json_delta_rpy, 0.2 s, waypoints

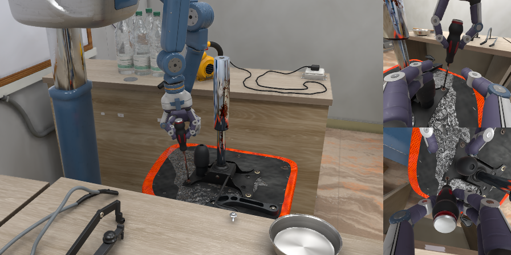R 417 -158 824, 9 6 -99, 88 46 10, 25, tips 0 -24 145, 12 18 146, -12 18 146. L 391 -70 792, 40 -91 -13, -91 -41 0, 50, tips 0 34 145, 12 -33 147, -12 -33 147. Camera 831 -1193 1364, -31 85 -42, 94 34 -2

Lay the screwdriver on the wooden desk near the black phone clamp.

{"right": {"position": {"x": -0.2, "y": 0.0, "z": 3.1}, "rotation": {"roll": 0.1, "pitch": 0.4, "yaw": -2.3}, "grip": 0.08, "thumb": {"thumb_x": 0.0, "thumb_y": 24.7, "thumb_z": -9.9}, "index": {"index_x": 0.0, "index_y": -18.2, "index_z": -7.2}, "middle": {"middle_x": 0.0, "middle_y": -18.6, "middle_z": -7.6}}, "left": {"position": {"x": 0.3, "y": 0.1, "z": -0.5}, "thumb": {"thumb_x": 0.0, "thumb_y": 0.3, "thumb_z": 0.0}, "index": {"index_x": 0.0, "index_y": -0.3, "index_z": 0.0}, "middle": {"middle_x": 0.0, "middle_y": -0.3, "middle_z": 0.0}}}
